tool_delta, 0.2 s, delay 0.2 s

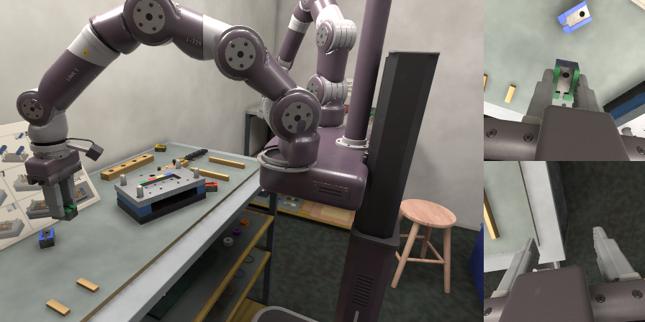R 106 265 1239, -27 96 12, 44 1 90, 70. L -383 342 568, -1 100 0, 16 0 99, 27. Base. Camera 462, 1 36 93, 100 -3 0

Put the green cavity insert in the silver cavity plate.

R500501500500500500500 L463584459500499529491 B500500500
